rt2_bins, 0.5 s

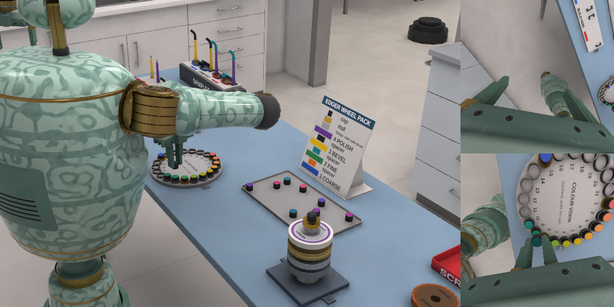R 349 -104 78, -1 -1 -100, 92 -39 0, 19. L 394 483 336, 0 0 -100, 23 -97 0, 110. Base. Camera -941 -879 911, 80 37 -47, 42 -91 0

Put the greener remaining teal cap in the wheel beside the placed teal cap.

0 131 163 113 130 127 136 254 128 128 128 128 128 128 0 128 128 128
